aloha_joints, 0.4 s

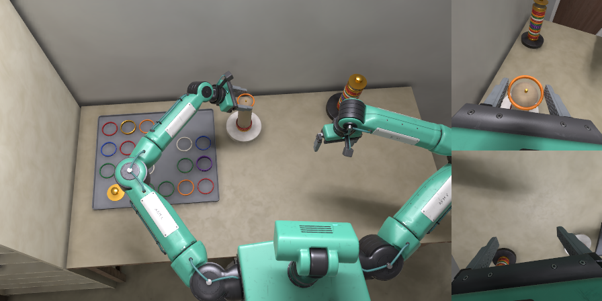R joints 121 52 -94 119 -63 98 -111, 451 -218 1071, 0 0 -100, 0 100 0, 110. L joints 95 32 -93 77 135 -51 125, 717 31 991, 9 -81 -58, -99 -10 -1, 67. Torso joints 526. Base. Camera -56 220 2281, 41 -6 -91, -15 -99 0
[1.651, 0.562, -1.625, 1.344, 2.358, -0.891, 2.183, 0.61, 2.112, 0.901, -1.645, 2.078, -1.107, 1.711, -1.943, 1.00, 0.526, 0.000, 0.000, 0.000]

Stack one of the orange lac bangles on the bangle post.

[1.539, 0.558, -1.644, 1.336, 2.343, -0.819, 2.093, 0.51, 2.110, 0.902, -1.647, 2.080, -1.110, 1.709, -1.943, 1.00, 0.527, 0.000, 0.000, 0.000]
